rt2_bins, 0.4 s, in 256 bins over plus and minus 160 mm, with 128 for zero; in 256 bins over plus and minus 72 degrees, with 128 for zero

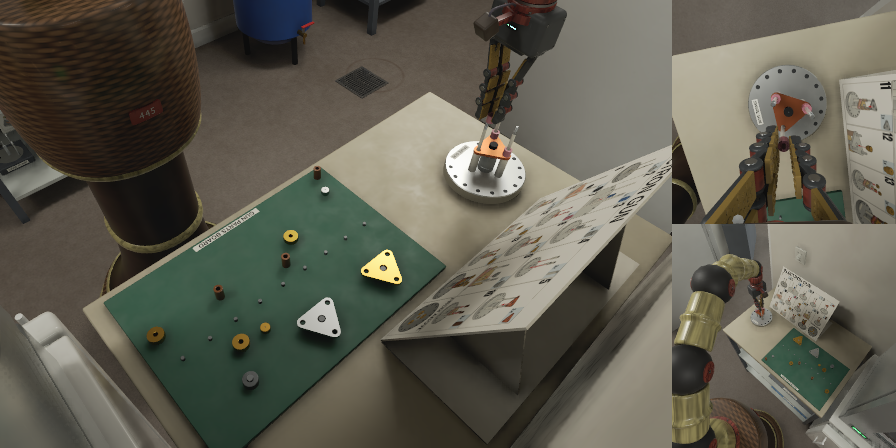R 644 408 166, 0 0 -100, 99 -14 0, 11. Base. Camera 935 -236 666, -45 44 -78, 68 73 2

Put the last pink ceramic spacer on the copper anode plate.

0 129 125 128 128 128 128 255 128 128 128
